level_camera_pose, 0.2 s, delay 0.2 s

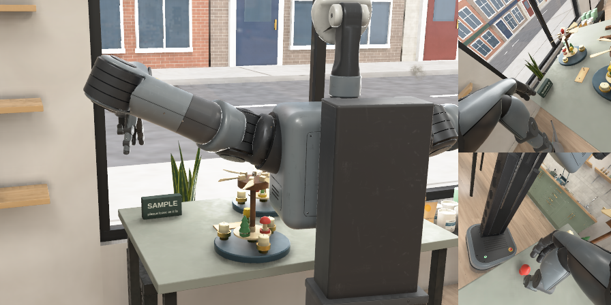R 361 619 1572, -1 100 1, -71 0 -70, 37, tips 17 19 124, 26 73 124, 6 73 124, -13 40 66. L -261 358 1532, 1 100 0, -10 0 -100, 96, tips 17 10 123, 29 -103 124, 6 -103 124, -13 -40 66. Base. Camera 670, 0 24 97, 100 -1 0
R590655643499600501429500430037t500500500i500500500m500500500r500500500 L435589633501600500490500400096t500500500i500500500m500500500r500500500 B500500500

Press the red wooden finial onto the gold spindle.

R590659643499600501429500430028t500504500i500496500m500495500r500500501 L435590633r500499499
